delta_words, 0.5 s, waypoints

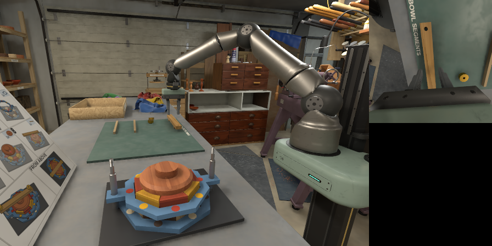R -55 216 984, 0 100 0, -97 0 -26, 40. Base. Camera 293, 0 27 96, 100 -1 0

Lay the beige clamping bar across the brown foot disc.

R right 1 down 41 away 4 B500500500
